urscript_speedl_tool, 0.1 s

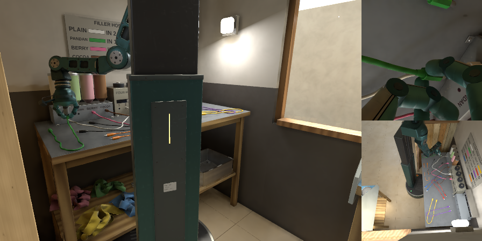R -533 233 940, -21 89 40, -41 -45 79, 22, tips 0 29 106, 12 7 150, -13 7 150. Base. Camera 298, 0 25 97, 100 -1 0

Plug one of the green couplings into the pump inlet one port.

speedl(in_tool([-0.153, 0.011, -0.015, -0.01, -0.45, 0.81]), a=5)
rq_move(242)
set_thumb([0.000, 0.000, 0.000])
set_index([0.000, 0.000, 0.000])
set_middle([0.000, 0.000, 0.000])
set_base([0.000, 0.000, 0.00])
